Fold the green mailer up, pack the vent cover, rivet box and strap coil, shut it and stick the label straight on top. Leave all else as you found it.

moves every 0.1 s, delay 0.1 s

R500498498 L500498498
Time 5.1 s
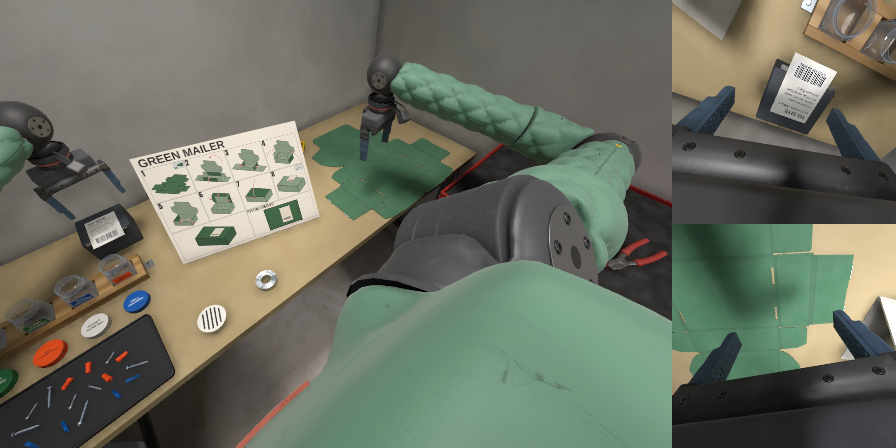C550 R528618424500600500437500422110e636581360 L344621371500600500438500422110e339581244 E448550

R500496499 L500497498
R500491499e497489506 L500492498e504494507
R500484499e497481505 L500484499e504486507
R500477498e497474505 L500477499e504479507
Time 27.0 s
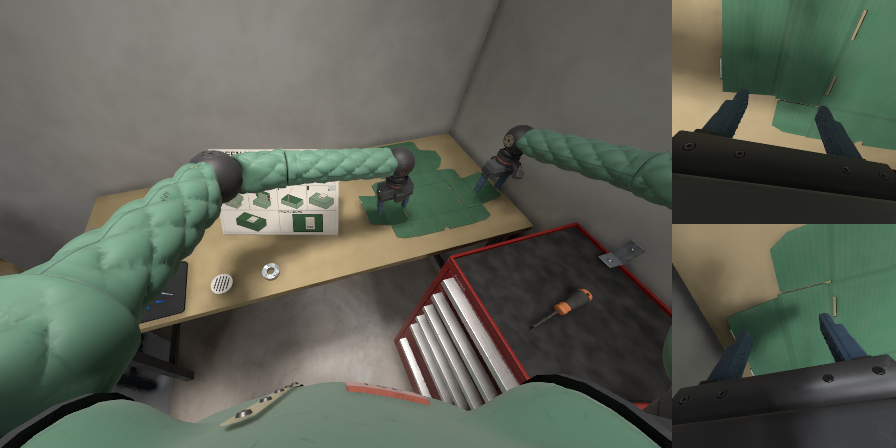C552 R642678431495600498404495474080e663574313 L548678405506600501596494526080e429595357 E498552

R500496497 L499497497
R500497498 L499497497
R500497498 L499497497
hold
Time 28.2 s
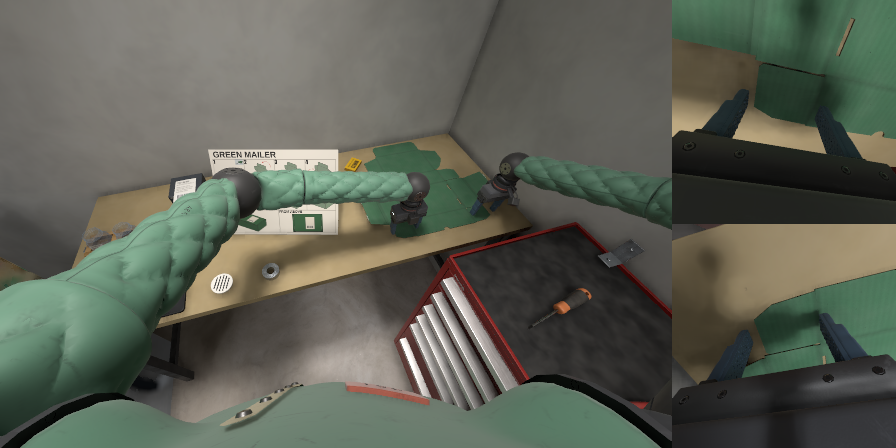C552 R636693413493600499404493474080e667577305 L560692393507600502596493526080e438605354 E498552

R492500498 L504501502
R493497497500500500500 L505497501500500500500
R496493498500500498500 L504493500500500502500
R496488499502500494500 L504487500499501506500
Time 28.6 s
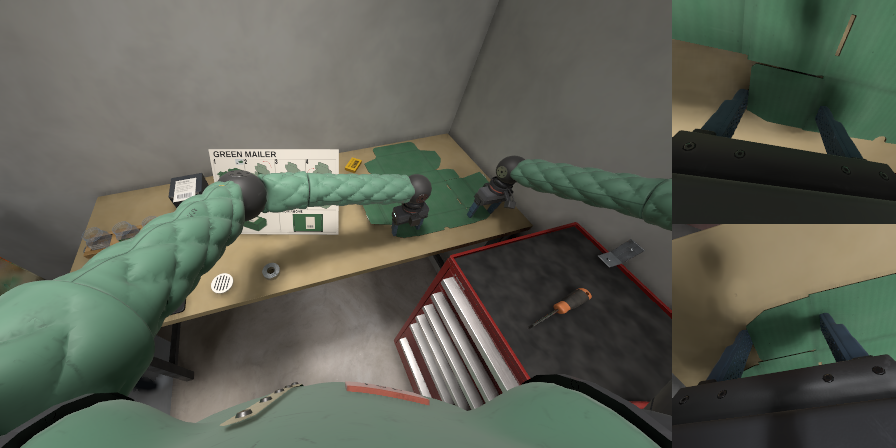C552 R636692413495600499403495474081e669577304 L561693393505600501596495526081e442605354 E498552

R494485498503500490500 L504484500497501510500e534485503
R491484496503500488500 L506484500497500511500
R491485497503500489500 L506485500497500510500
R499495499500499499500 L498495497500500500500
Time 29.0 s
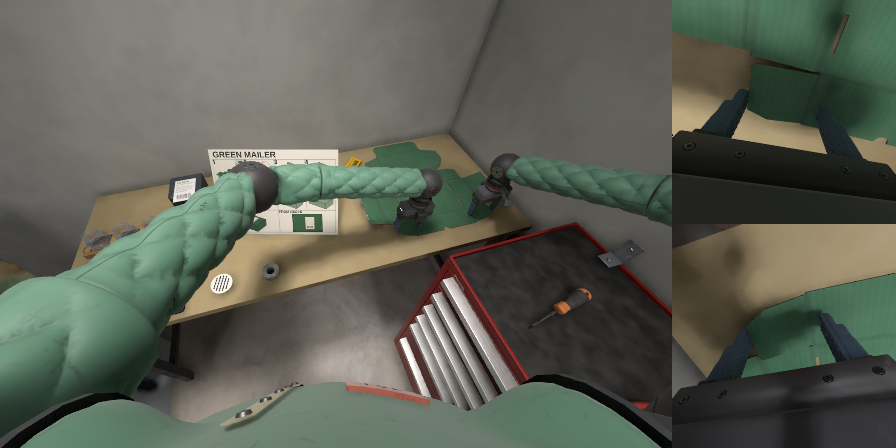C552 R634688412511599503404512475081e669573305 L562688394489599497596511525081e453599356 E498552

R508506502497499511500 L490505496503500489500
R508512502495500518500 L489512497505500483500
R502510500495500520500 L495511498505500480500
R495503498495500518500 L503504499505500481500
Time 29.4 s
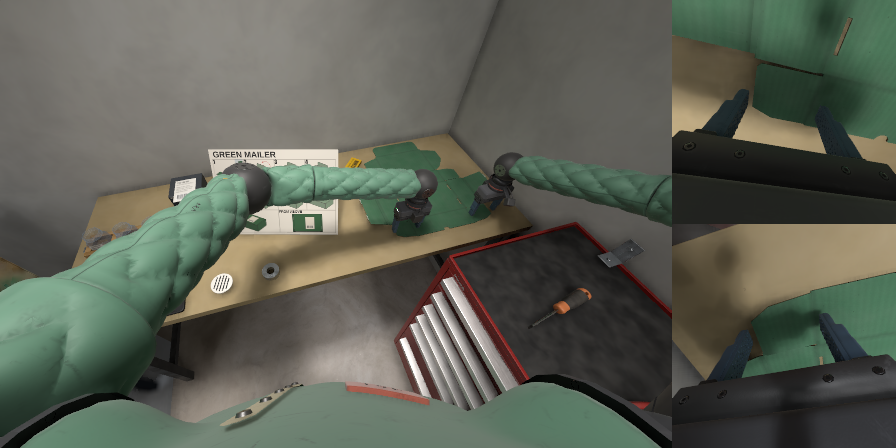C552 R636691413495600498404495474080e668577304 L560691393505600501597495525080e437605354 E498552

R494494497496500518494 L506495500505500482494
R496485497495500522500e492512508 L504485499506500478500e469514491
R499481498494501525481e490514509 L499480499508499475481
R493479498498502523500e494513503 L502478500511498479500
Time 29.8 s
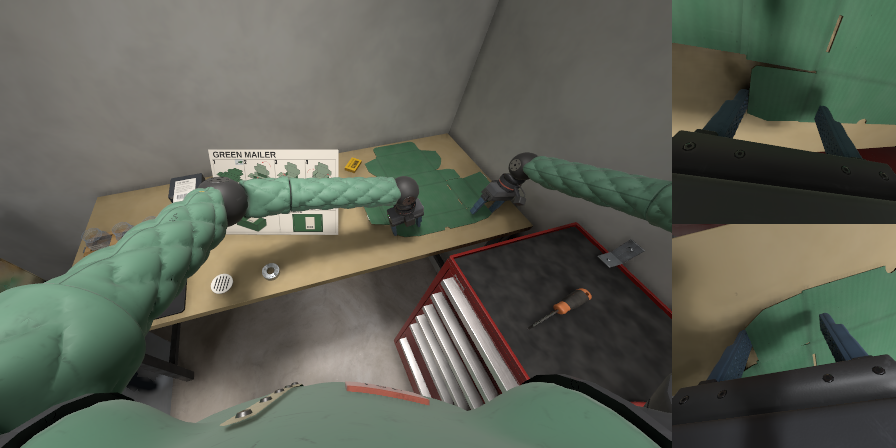C552 R637688413466594492409465476068e668580303 L560689393533594509591465524068e420611350 E498552

R488484497505504518483 L507482501514495486483
R493487497514509513500 L508487501518490496500e504506497
R492491496521514509482 L508491500522486504482
R493495495528517506500 L509495500527483509500
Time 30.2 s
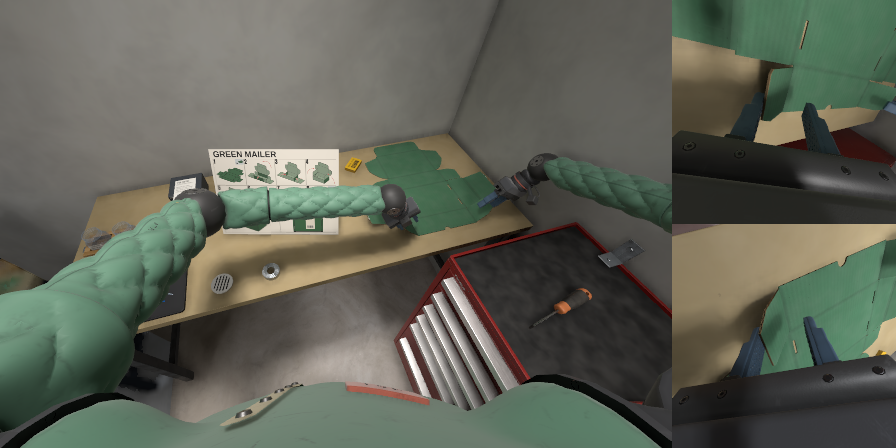C552 R634682412445583507418447478036e675580290 L564682394544583533582447522036e418614348 E498552

R492498496531519505485 L506499500529482511485
R497500498529517504500 L501500499527483510500
R502501501523513503487e503514480 L494501499522486508487
R503501502513508502500 L493502499513492505500
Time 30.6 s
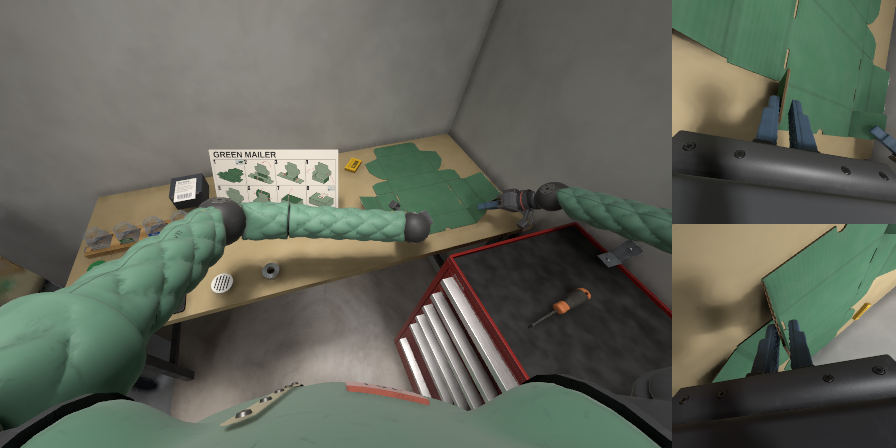C552 R632682413447567552416451477005e680581275 L564682395521567571584450522005e429622346 E498552

L497501500505497502500
R497500500
hold
hold
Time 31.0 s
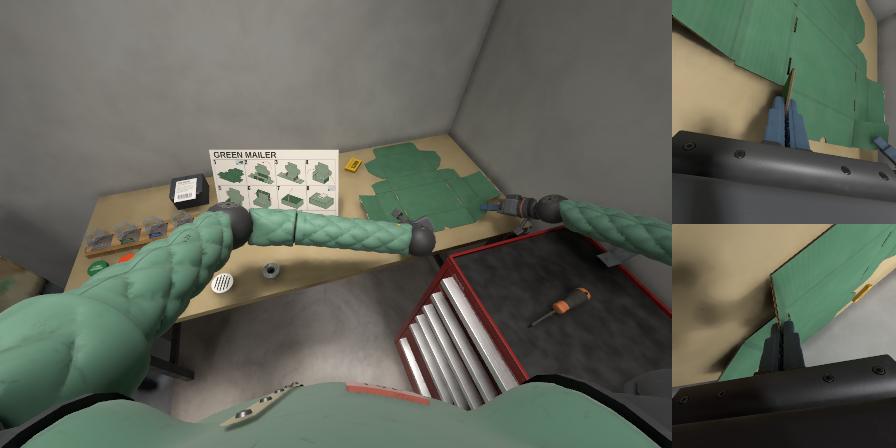C552 R633682413448562558416452476002e681582274 L564682394517562576585451521002e431622346 E498552

R497497501491502501500 L497499502492497496500
R497495504481503500500e493497524 L494496504483497491500
R496492507475503499500e489503530 L491493506478496488500
R495494506470504499500e485503536 L490493506474496486500
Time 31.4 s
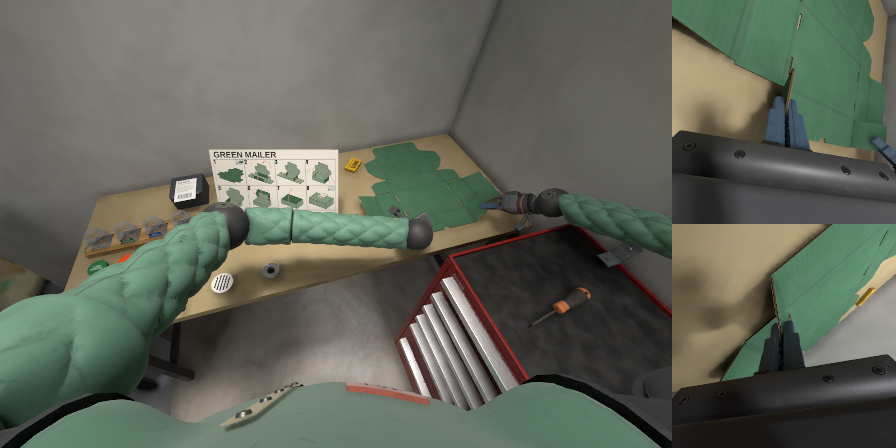C552 R632681414448571546416448485002e679580280 L562681396522572566580448529002e424622345 E498552

R496494505467506499500 L489495504471494484500
R496496499465508499500 L488497497471492482500
R496499490466510501500 L487500487472490481500
R496501480467514502500 L486502478473487481500
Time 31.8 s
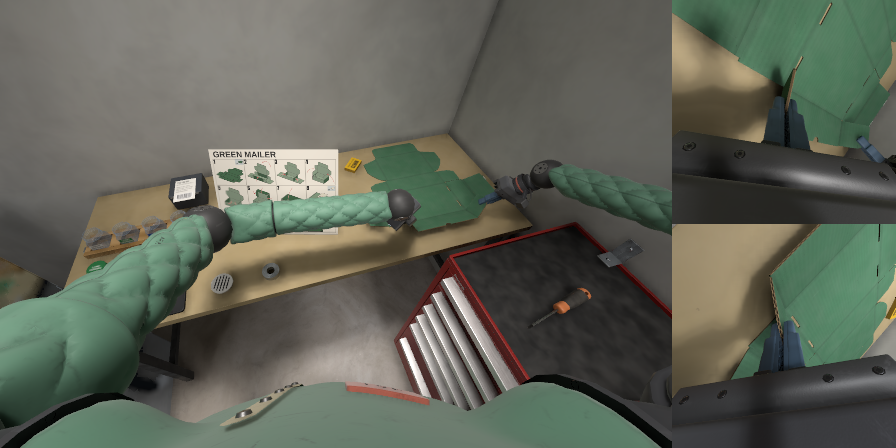C552 R632680414447585508418447520002e674580293 L558680395542585532561447559003e413626340 E498552

R496503474468516502500 L485504471474484481500
R496505470468518501500e488506518 L485506467473482483500
R496506469469520500500e491504513 L486506466474480485500
R497506469472523499500 L489506467477477487500
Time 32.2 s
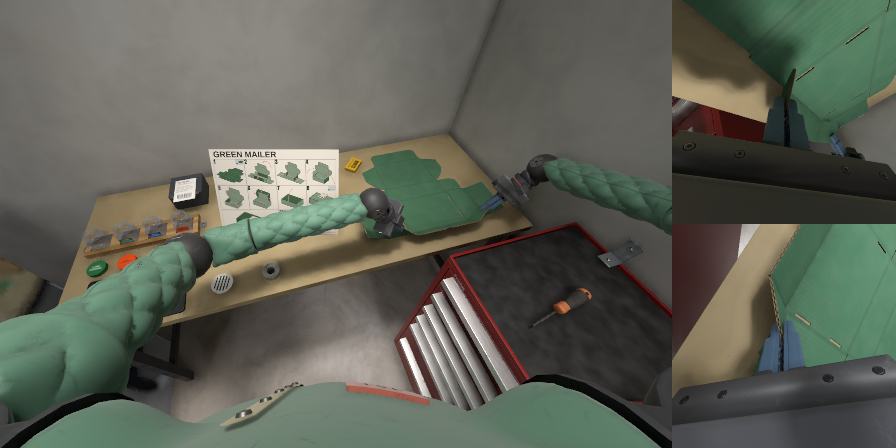C552 R631681403440578483431460560003e671581298 L552681382561578514530461587003e401640325 E498552

R498506468475525499500 L491506466478474488500
R498505466476526498500 L492505465479473490500
R497504466476527496500 L494504465479474491500
R496502471477524494500 L496502472477476493500
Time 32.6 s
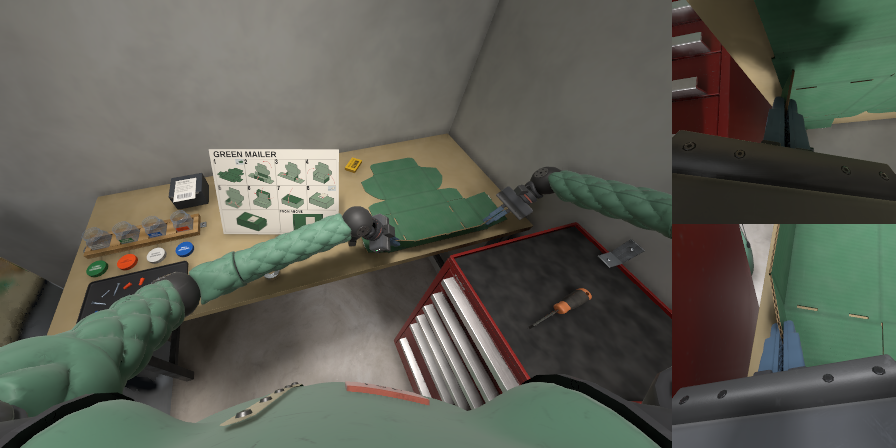C552 R630683392433571480456484588002e675580291 L548683370569571515494484599002e396655305 E498552

R496501478475522491500 L497501479474478494500
R496501489472518489500e492500518 L499500488470482495500
R497501497470514487500e485503530 L501500497468485496500
R497500501470512486500 L501500502467488497500
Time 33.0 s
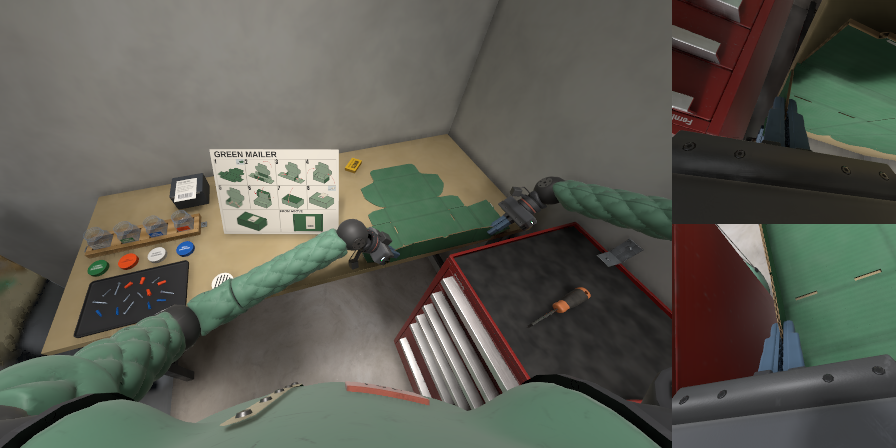C552 R629684386434570473485524596002e674578295 L547683364571570509465524590002e400662296 E498552

R497501502470511485500 L501501503467490497500
R496501503469509484500 L501501504466491498500
R496501504470508483500 L501501505466492499500
R495501505470507482500e464512548 L501502506465494499500
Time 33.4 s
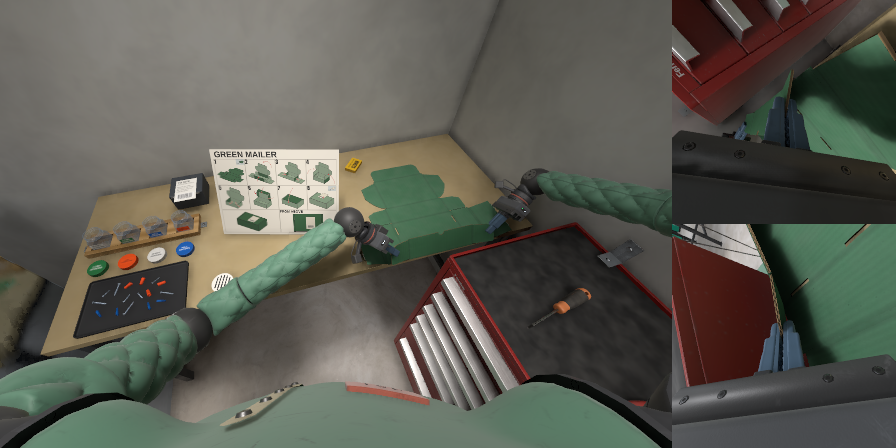C552 R629684386442564450507565576002e666581307 L547684365575565486455565562002e408664296 E498552

R496501504476504485500 L501501505473496500500
R498499500498500496500 L501500500497500500500
R501498493519495508500 L502499493520504501500
R503498488527493514500 L503498489531507502500
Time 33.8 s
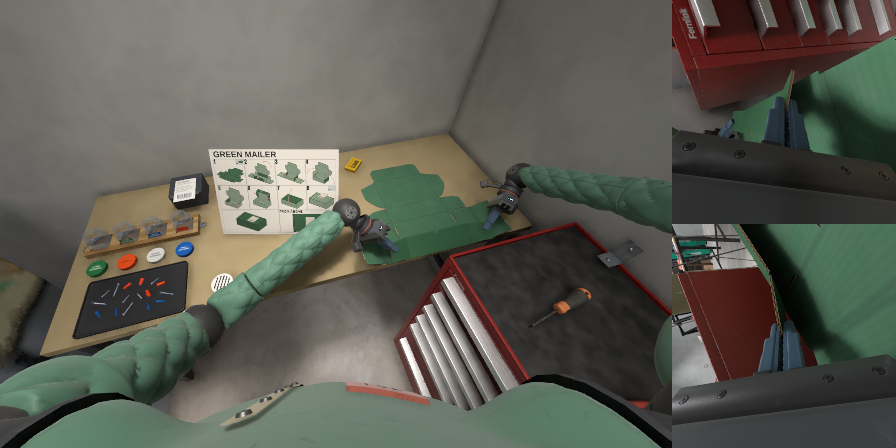C552 R629684387446561443517575564002e665581309 L547684366576561476454576546002e409663295 E498552

R502499489530492515500 L503498490534508503500
R501499492531491515500e517498472 L502499492534510503500
R500500494530489514500e513498476 L501500494533511503500
R499500495531487513500e511501479 L501501495533513504500
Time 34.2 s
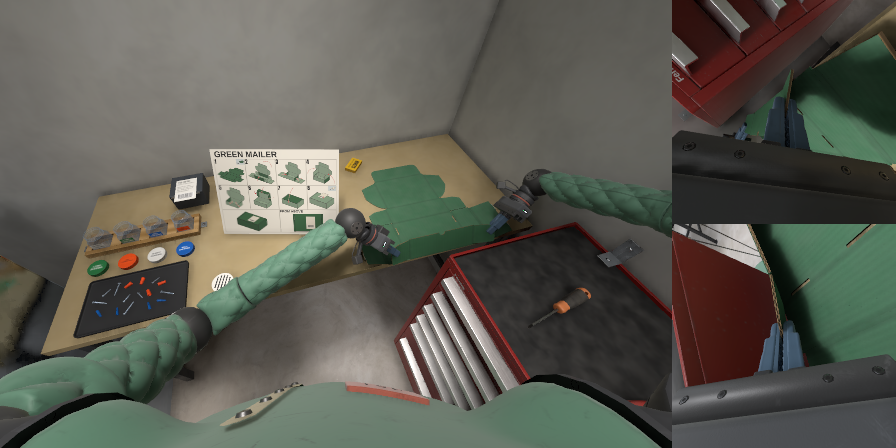C552 R630683385437570467491536593002e674578296 L548683363572570503461537585002e401663296 E498552

R499501496528485512500e506504485 L501501497530515505500
R498501500522480510500 L502500501524521504500
R498501504515474506500 L503500505516526503500
R496500508509469504500 L505500511510531502500
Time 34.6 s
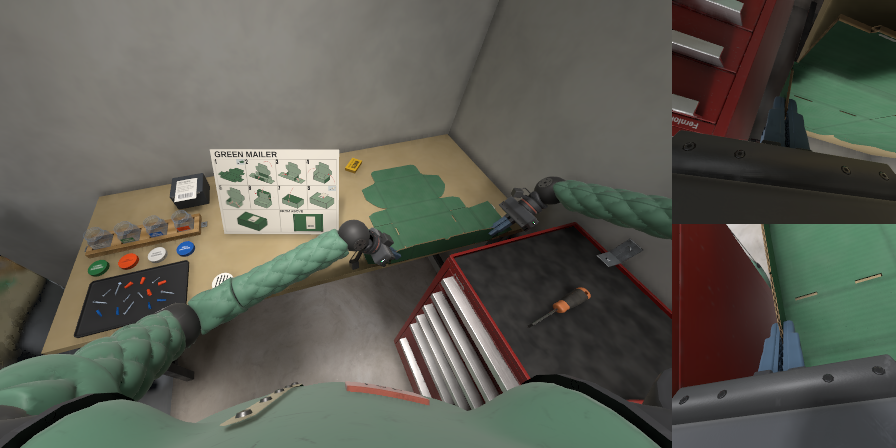C552 R631684386435571471461502592002e675579293 L548684364571570507488502599002e396656304 E498552

R495500510506467502500 L507500513506534503500
R495499508506466500500e476509538 L511499513505534504500
R496499505507465499500e478504535 L515498512507534505500
R497498503508466499500e481502529 L518498510507534505500
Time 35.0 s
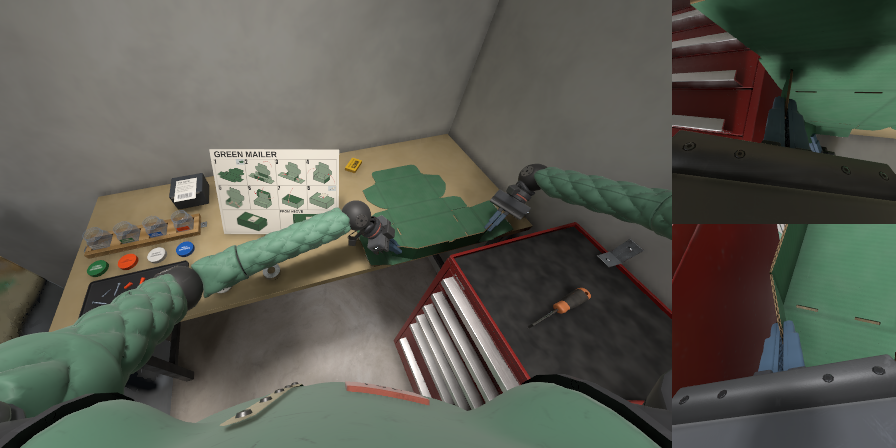C552 R630683389455573449421494561002e668581305 L553683368565573477539495592002e404643323 E498552

R496498501508467498500 L519497508507533506500
R495497500508466497500 L521497507507533507500
R494496499508466497500 L521496506506533507500
R493496497508467496500e492495514 L522496506506533508500
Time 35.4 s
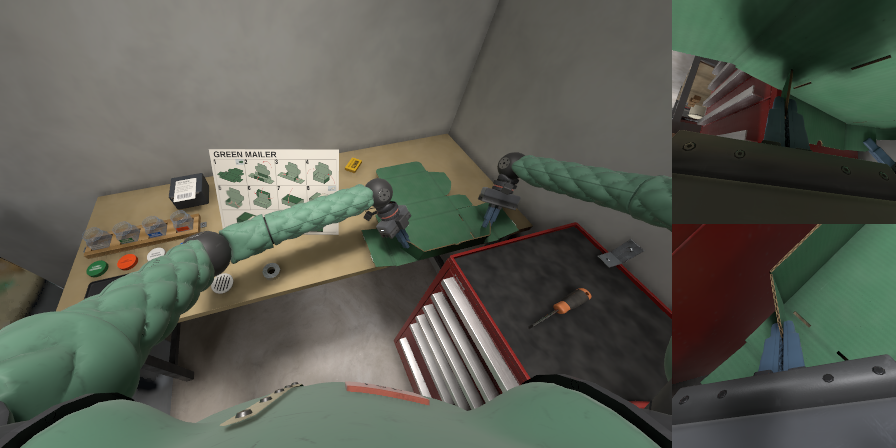C552 R629682389482580443402493520002e664579311 L559682371544579458575493566002e425631338 E498552

R494496495508467495500e495492510 L523496504506533508500
R495496493508467495500e498493505 L523496502506532509500
R497495493507474496500e499496503 L520496499506526508500
R504496496503497500500 L508497497505504502500
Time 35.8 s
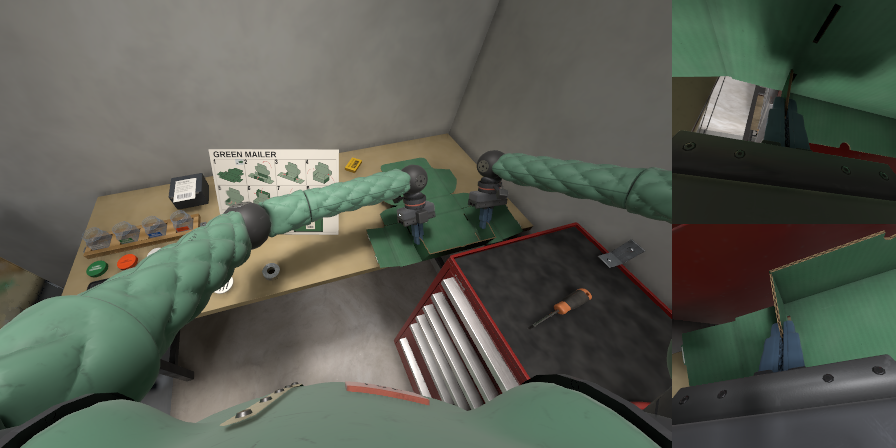C552 R626681387517587454405502468002e666574310 L570681372508586450598502519002e451617346 E498552

R511498500499520505500 L494498497504480495500
R513499501496530508500 L486500496503469491500
R513500501497530508500 L486500494502469491500
R515501499497531508500 L489501492502469491500
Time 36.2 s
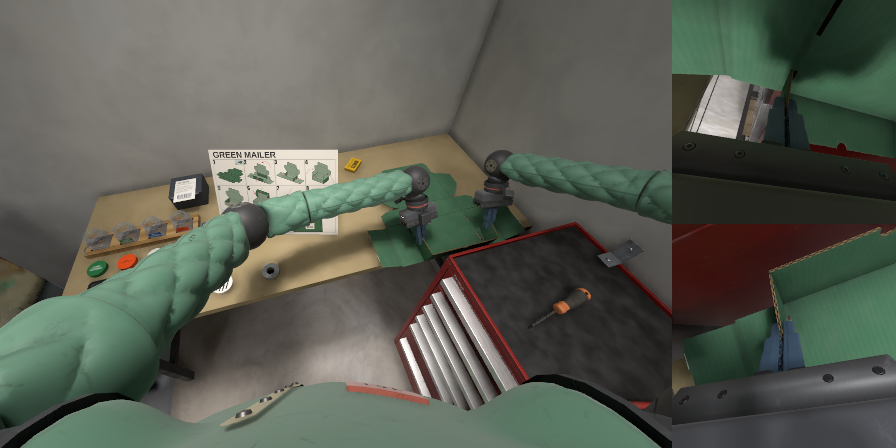C552 R631681388495586450400493499002e668576305 L567681371529586458588493548002e432627341 E498552

R515501497498528507524e503506492 L493501491502471492524
R510500497499517504500 L497500493501482495500
R503499499 L499499497
R500499500
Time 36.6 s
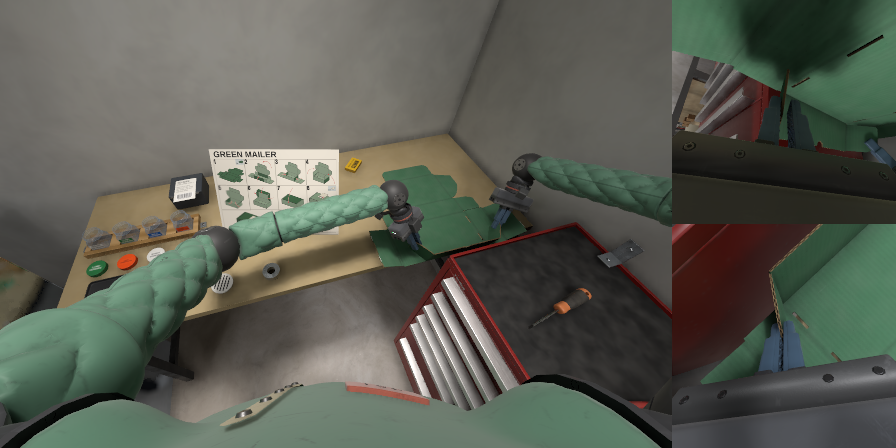C552 R636681388472583452406486531012e670576302 L565681369548583473566486574026e421634336 E498552

hold
hold
R500493501501500500518 L496494500500500500518
R506478509 L488478505e496489509
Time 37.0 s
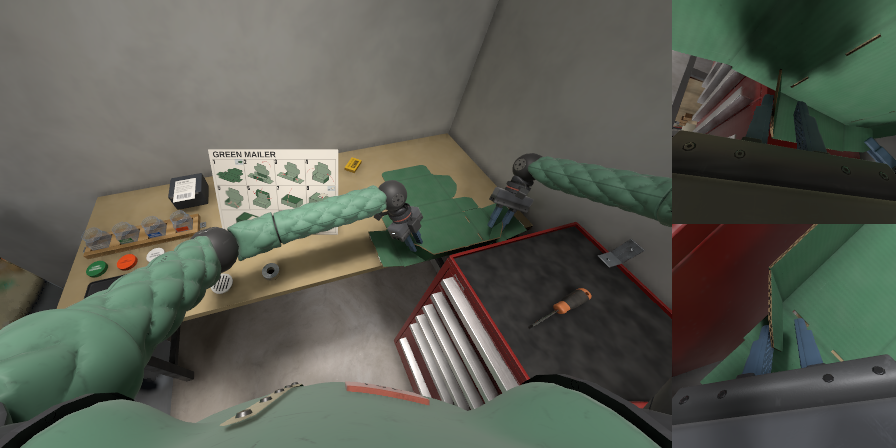C552 R636682388472583452406486531036e670576301 L564681369548583473566486574036e420634335 E498552

R509465521502498500536 L481466510499497502536e490483512
R502465540511490498500 L482471515494486508500e497484512
R490476553521482497500 L488486516488474514500e509488510
R480490558525478496500 L491491517486468516500
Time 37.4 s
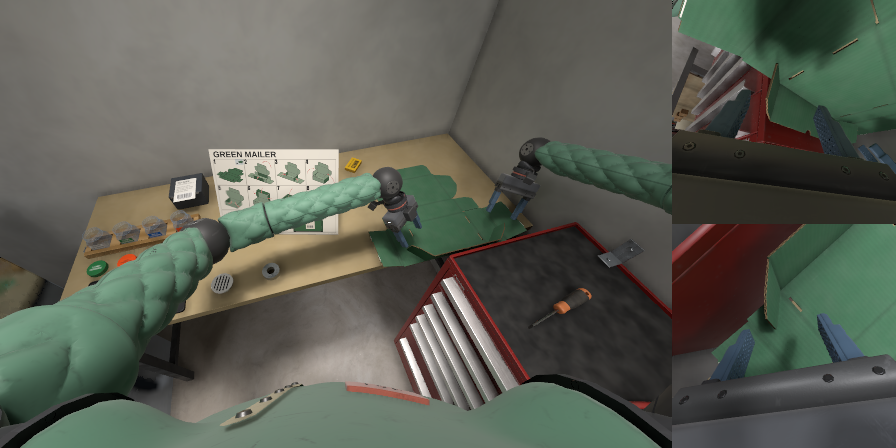C552 R638670401477589460403484520080e668572307 L558671374545585474556495583080e416627340 E498552

R477503558526477496500 L492491518487467516500
R478519555526477496500e477513528 L493493518489466516500
R484526548524480496500 L495493518490465516500
R491518528515488497500 L496494519491464515500
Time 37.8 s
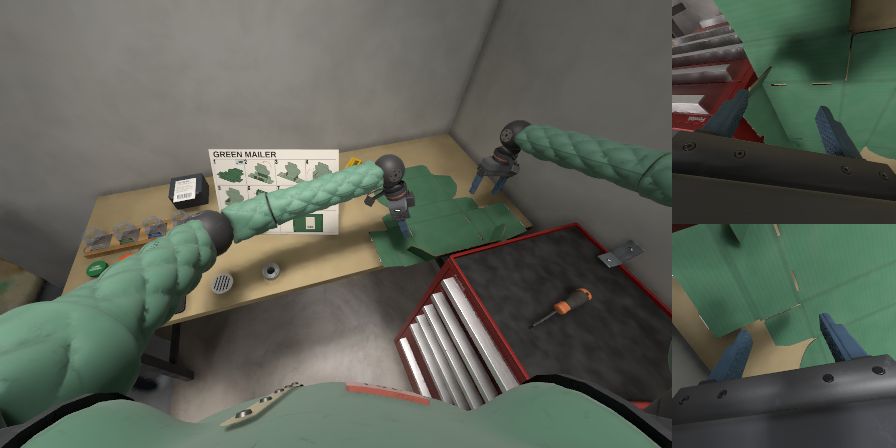C552 R630674425491599490402489482080e662575314 L555668382536591478507520598080e420624342 E498552

R497506508 L497496520492464514500
R499499500502499500500 L497498520493463514500
L498500520494463513500
L497502520495463512500e522495505
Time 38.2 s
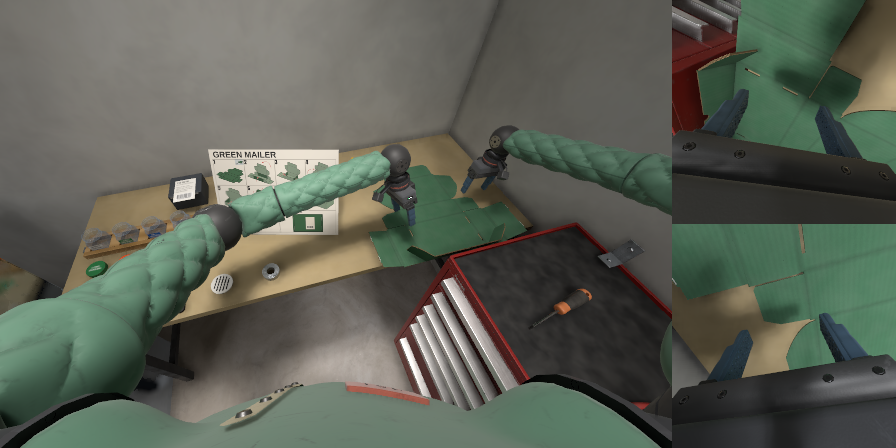C552 R628677430493600498404492474080e662576314 L554668391526595484451527583080e426622344 E498552

L496504519496463511500e521496504
L495507519497462510500e521499502
L494509519499461510500
L495510516500462509500
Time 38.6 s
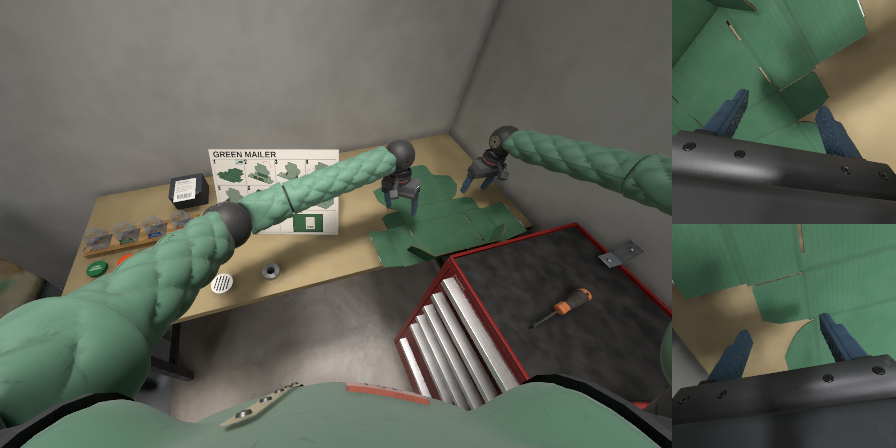C552 R628677430493600498404493474080e662576315 L553671400517598491411520542080e432622344 E498552

L495511515501461508500
L493512515502460506500
L494510514502465505500
L496505508502480503500e515500500
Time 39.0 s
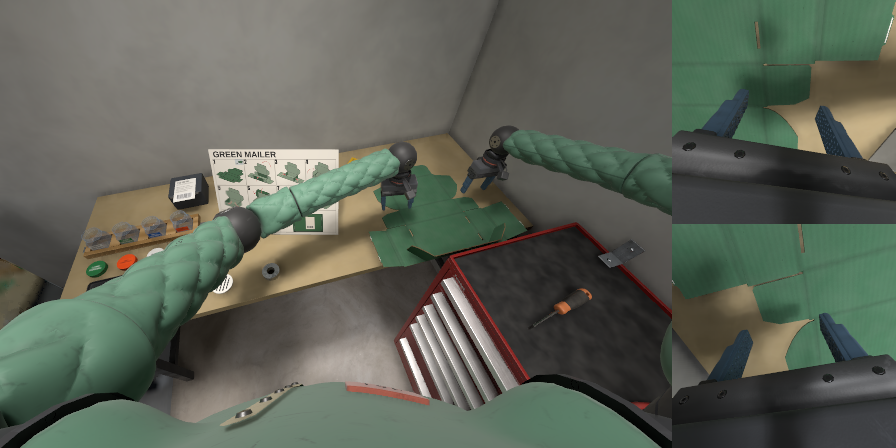C552 R628677430493600498404493474080e662576314 L550676407509600500401509486080e437626342 E498552

L498501502501493501500e510496502
hold
hold
hold
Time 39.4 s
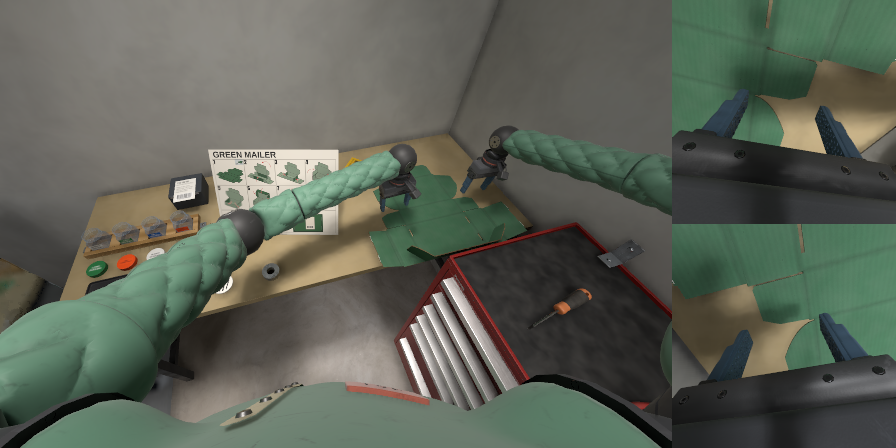C552 R628677430493600498404493474080e662576315 L550677409507600502404507474080e437625342 E498552

hold
R499499499
R499499500 L499499500
hold
R499498500
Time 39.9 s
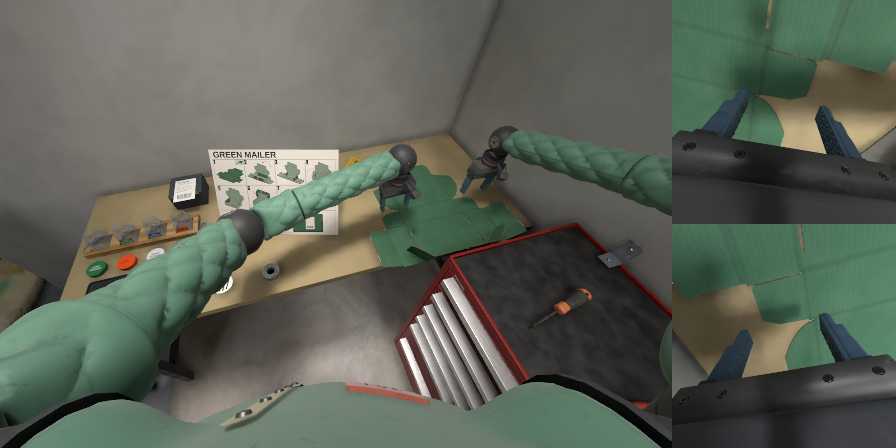C552 R628678430493600498404492474080e661576315 L550678409507600502404507475080e437625342 E498552

R499498499
hold
R499507497 L499508498
R499531495 L500531495
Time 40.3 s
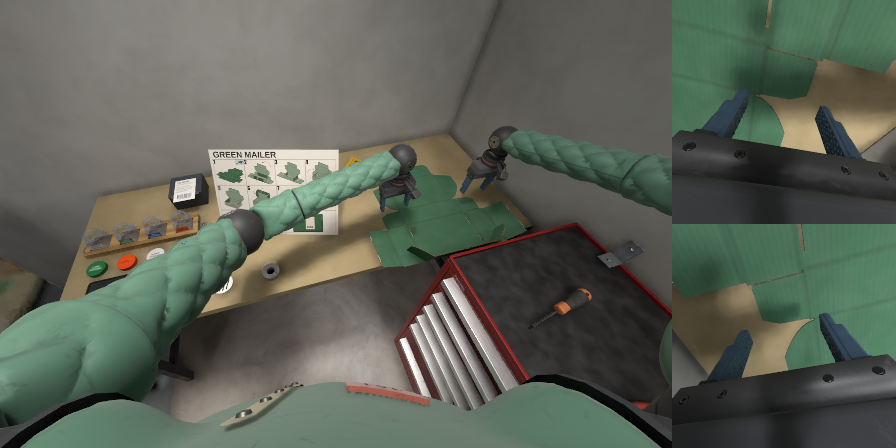C552 R628681430493600498404492474080e661577315 L550681409507600502404507475080e437626342 E498552

R499545494500500499500 L501545493
R498534496e483520512 L501534496
R496515498e487511511 L503515499
R494503497e490507509 L505504500
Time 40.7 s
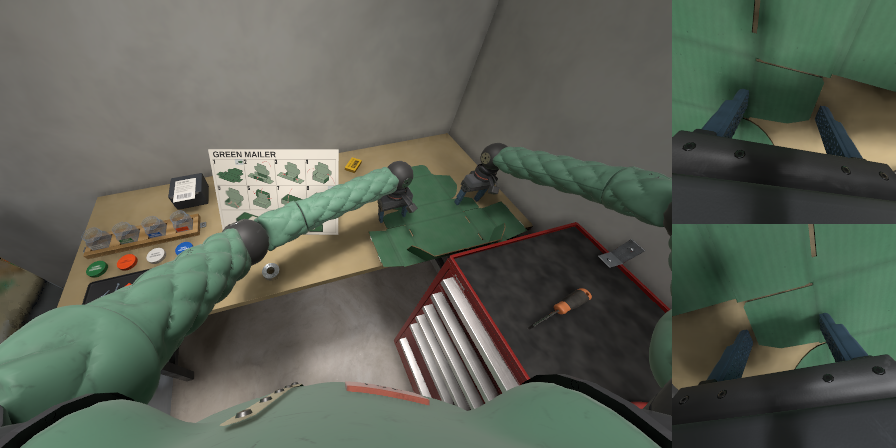C552 R628693429494600498404494474081e658582317 L551693408506600502404506475081e440631338 E498552

R492500496 L506500500
R493497497500500500500 L506496500500499500500
R496492498501500498500 L503492500499499503500
R495487498502500493500 L503487500498500507500
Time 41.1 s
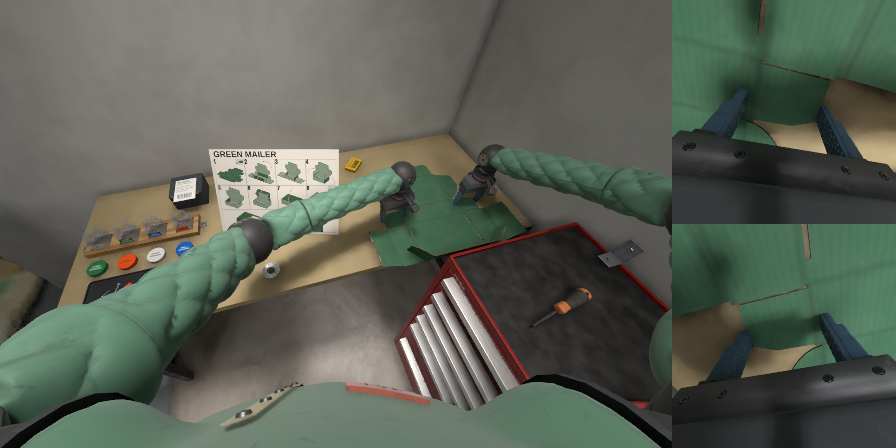C552 R627692428497600499403496474081e658581317 L552692408503600501404503474081e443629339 E498552

R492484497503500489500 L504484499497500510500
R490482497503500487500 L507482499497500512500
R492486498502499492500 L505487499498500508500e531480509
R502499500499499503500 L495497497501500497500
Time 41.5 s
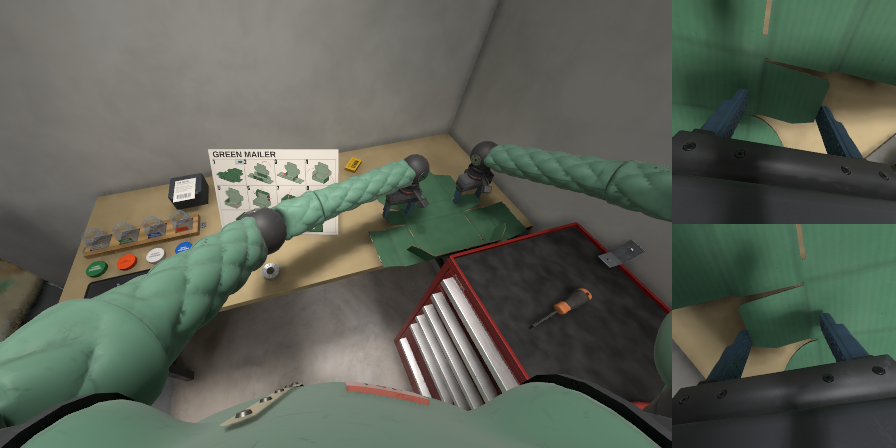C552 R625687428513599504404513474081e659577317 L554687409487599497404487474081e453622343 E498552

R508509501496500513500 L488508496504500487500
R506511501495500519500 L490513497505500481500
R500508499495500520500 L498509499505500480500
R495501497495500518500e488516507 L504502500505500481500
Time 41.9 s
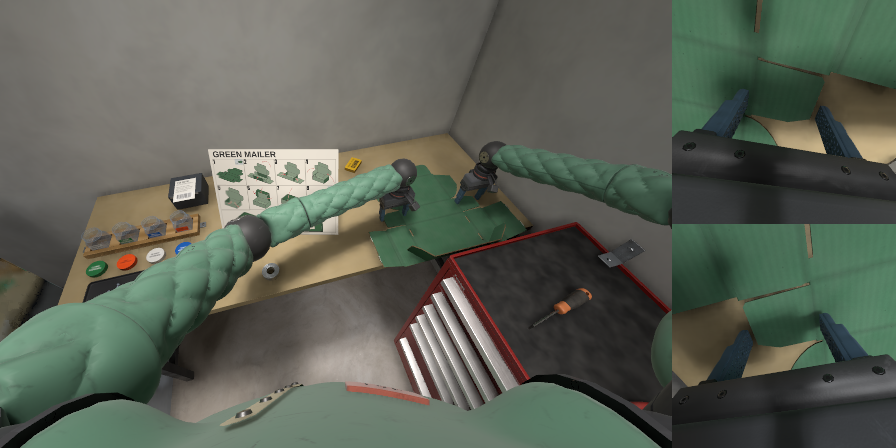C552 R627692428486599496404486474080e658583316 L552692408514599503404514474080e438631338 E498552

R493492497495500519494e488513508 L506492500505500481494
R496485498494500523500 L503484500507500476500
R498480499493500524481 L500479499506500475482
R492479498493499517500 L503478499503501482500
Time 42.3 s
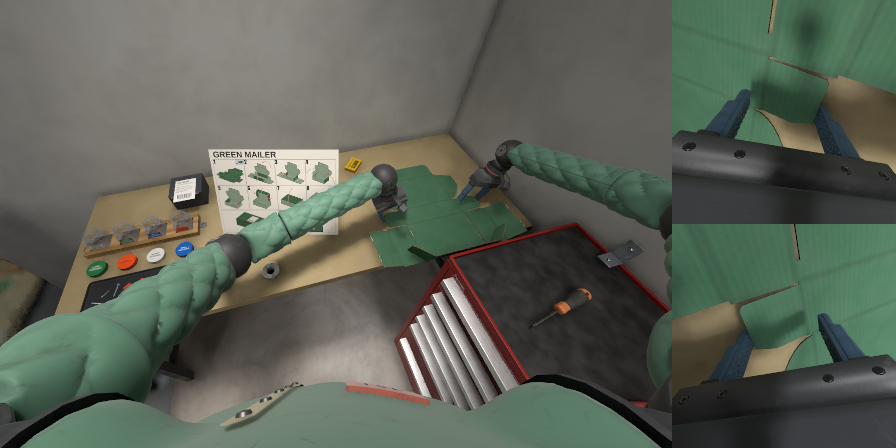C552 R627685428457589488414455477063e657586316 L552685408543589511414545476063e424640330 E498552

R485483496492497507484 L510481501497503489484
R487486496488493496500 L512487504488507497500
R487491496483490488483 L513492503479510502483
R487496497478488482500 L512495503472512504500
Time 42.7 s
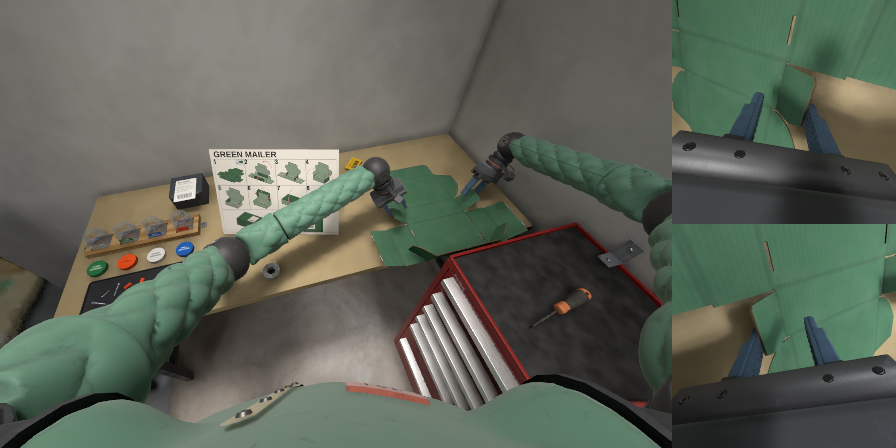C552 R623681427463588470414455477030e650586325 L556681410547588492413544476030e432636334 E498552

R490499497476488478483e433502559 L507499501470512505483
R494497498477489479500 L502498499471510505500
R500495498479491481487 L497497497473508504487
R501495497486495487500 L496497495483505503500
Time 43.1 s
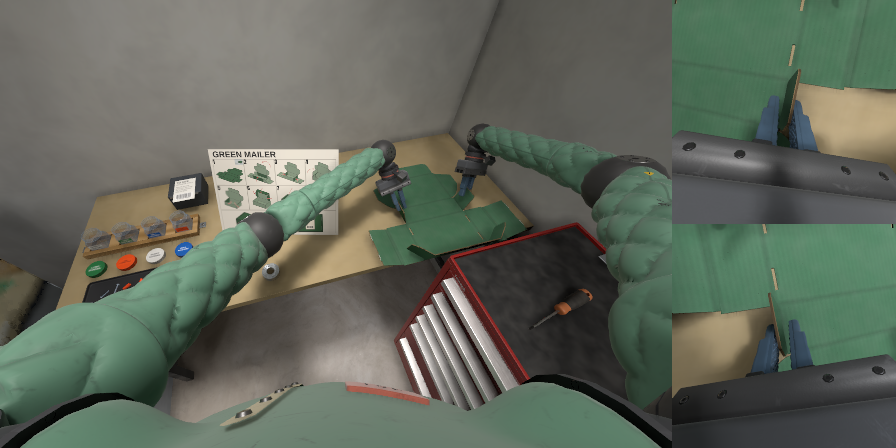C552 R621682426493578438407473475003e629586342 L558682410536578449407527475003e455623341 E498552

L499497495494502501500
R500497495
R500497496499499499500
hold
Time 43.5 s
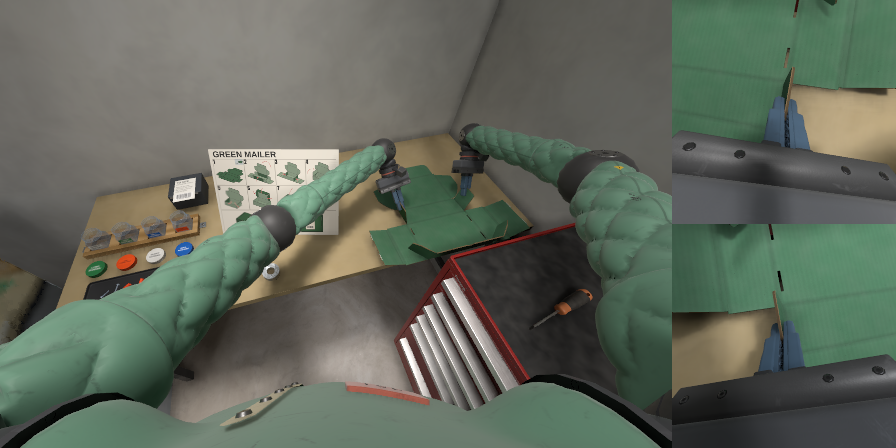C552 R621681426497576435406476476002e625586344 L558681409535575444407525474002e457622342 E498552

hold
R500497495507498504500e504498498 L497497495510501500500
R501495491516498509500e534489481 L496495490520502500500e472510498
R503492487519498512500e543490471 L496492487524502500500e466511497
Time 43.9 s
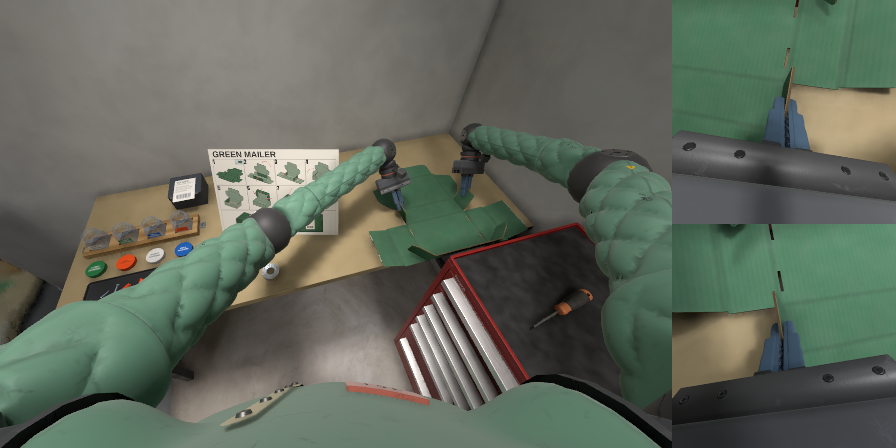C552 R621681424492582443408473473002e636582337 L557681407536581454407528477002e449626339 E498552

R502492486523496513500e544494465 L495492485527503501500e466510496
R502494485527495515500e546498456 L494495484532504501500e464510494
R499497484528493518500e543502452 L489498482534506500500
R494500483528490520500e536507453 L481501481535509498500
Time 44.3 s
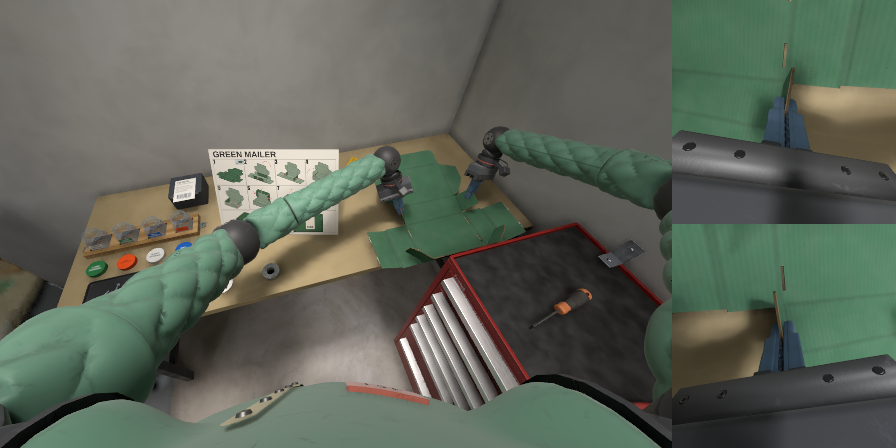C552 R622679420473593475417465457002e659578317 L555679402536593491407536495002e428632337 E498552

R488502483527486521500e526511460 L473503481535513497500
R484502484526484520500 L468504481534516497500
R481505485527481518500 L465506482533518498500
R480506486527479516500 L465507483532519500500
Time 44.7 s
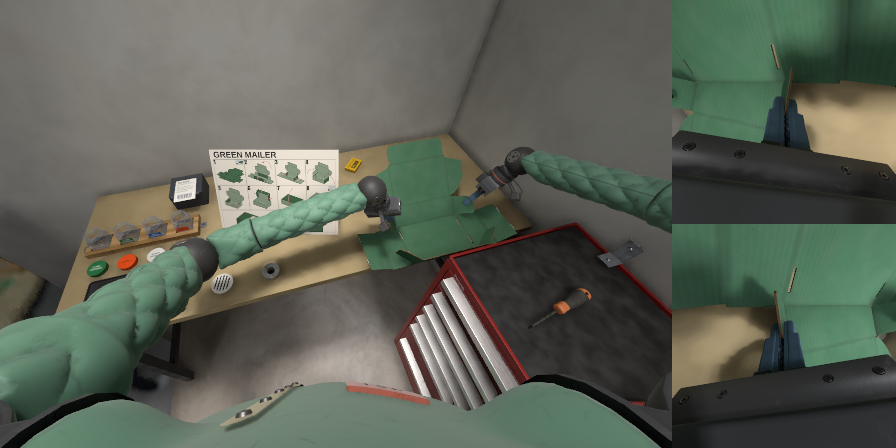C552 R616680414446584502440463429003e670582299 L543680395547584528413538532003e402638327 E498552

R477507488525476515500 L462508484529523500500e446494483
R473508490522472513500 L458508487525527501500e443480491
R470507494520470510500 L456507491522529502500e446467501
R467506495520469508500 L456506493521530503500e450455510
